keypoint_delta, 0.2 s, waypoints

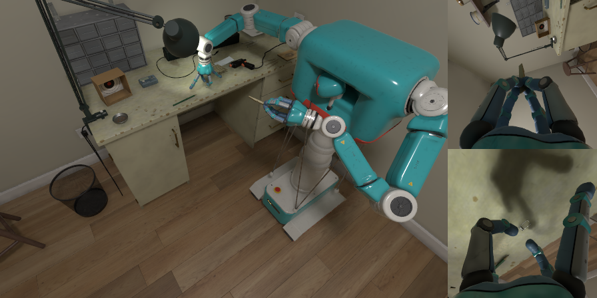R -92 765 1099, 0 100 1, 54 0 -84, 21, tips 0 -18 111, 93 0 111, 0 17 111, -93 0 112. L 148 514 619, -89 -3 45, 17 91 39, 4, tips 0 8 122, 5 0 122, 0 -9 123, -5 0 123. Camera 1540, 0 77 64, 100 -1 0

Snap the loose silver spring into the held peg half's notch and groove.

R500501500497500503501501496t500500500i503500497m500501500r498500498 L500500500499496498501504501t501474479i471503475m502535469r532502471
